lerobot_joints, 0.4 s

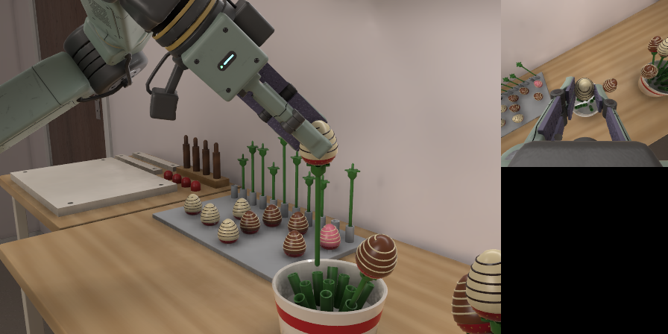R joints 6 118 70 102 107 105 108, 581 -442 275, 71 -21 -67, -44 -87 -20, 31. Torso joints 612. Base. Camera 241 -784 358, 60 76 -24, 78 -62 -1
{"j1.pos": 5.7, "j2.pos": 117.9, "j3.pos": 69.9, "j4.pos": 102.1, "j5.pos": 107.0, "j6.pos": 104.8, "j7.pos": 107.6, "grip.pos": 26, "t1.pos": 612.0, "forward.pos": 0.0, "left.pos": 0.0, "turn_left.pos": 0.0}

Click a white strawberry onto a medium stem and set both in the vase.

{"j1.pos": 9.7, "j2.pos": 117.7, "j3.pos": 71.8, "j4.pos": 100.7, "j5.pos": 108.2, "j6.pos": 104.5, "j7.pos": 107.1, "grip.pos": 22, "t1.pos": 611.4, "forward.pos": 0.3, "left.pos": -0.1, "turn_left.pos": 0.0}
